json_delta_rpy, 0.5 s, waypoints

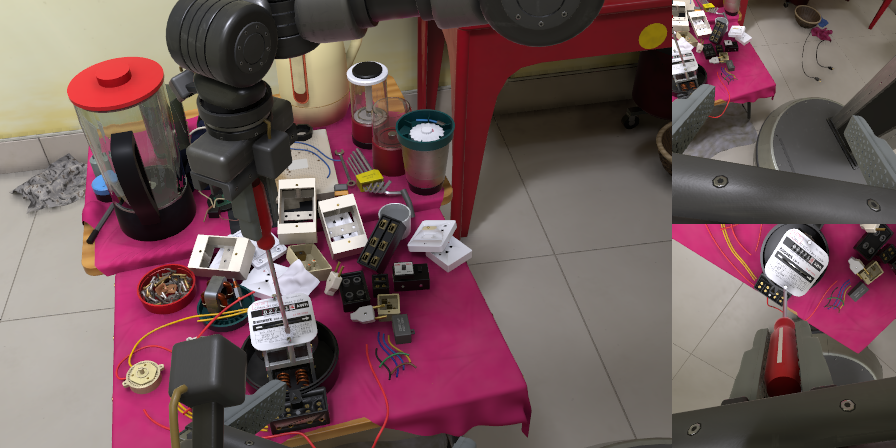R 444 -310 296, 0 1 -100, -60 -80 0, 20. L 369 46 428, -45 -74 -49, -87 50 5, 110. Camera 371 296 808, -1 -75 -66, -99 8 -9

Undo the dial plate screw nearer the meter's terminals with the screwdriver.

{"right": {"position": {"x": -9.6, "y": -4.1, "z": 2.6}, "rotation": {"roll": -0.3, "pitch": -0.4, "yaw": -64.9}, "grip": 0.00}, "left": {"position": {"x": -0.1, "y": -0.7, "z": -0.4}}}
